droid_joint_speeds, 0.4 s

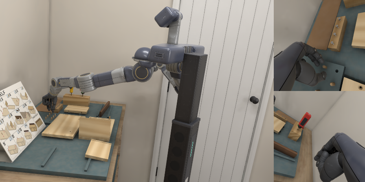R joints 98 38 -67 121 68 -69 -20, 442 -309 256, 40 14 -91, 85 31 42, 0, tips 21 44 80, 18 48 125, 6 44 75, -10 40 66, -22 39 60. L joints 23 72 -86 31 82 -41 -9, 722 231 70, -3 1 -100, -96 27 3, 20, tips 15 -29 124, 23 -64 125, 6 -64 125, -10 -40 66, -21 -39 59. Torso joints 683. Base. Camera -563 1378 678, 48 -84 -25, -85 -52 10

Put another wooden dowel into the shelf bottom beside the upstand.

[0.00, 0.00, 0.00, 0.00, 0.00, 0.00, 0.00, 1.00, 0.000, 0.000, 0.000, 0.000, 0.000, 0.000, 0.000, 0.000, 0.000, 0.000, 0.000, 0.000, 0.000, 0.000, 0.000, -0.02, -0.10, 0.05, -0.07, 0.01, 0.15, -0.10, 0.92, 0.000, -0.017, 0.000, -0.002, 0.018, -0.001, 0.000, 0.021, -0.002, 0.000, 0.000, 0.000, 0.000, 0.000, 0.000, 0.000, 0.000, 0.000, 0.000]
